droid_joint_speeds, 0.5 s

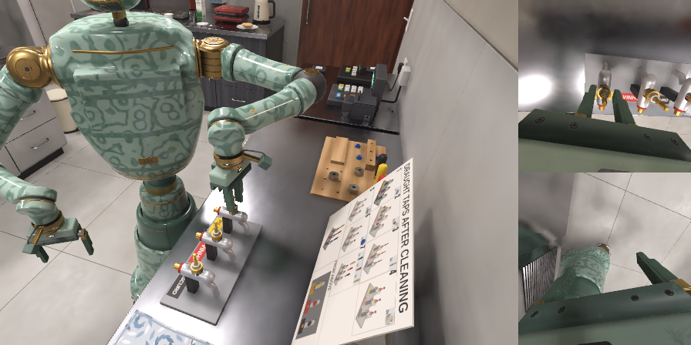R joints 18 47 -45 116 77 -109 84, 327 -250 822, 0 0 -100, 0 -100 0, 110. L joints 90 50 -90 114 116 -109 148, 435 228 1032, 5 6 -100, 75 -66 0, 30. Torso joints 391. Base. Camera 987 142 1561, -76 20 -61, 24 97 2

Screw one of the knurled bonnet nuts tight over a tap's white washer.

[0.00, 0.00, 0.00, 0.00, 0.00, 0.00, 0.00, 0.00, 0.29, 0.33, 0.03, 0.07, 0.40, -0.22, -0.11, 0.58, 0.000, 0.000, 0.000, 0.000]
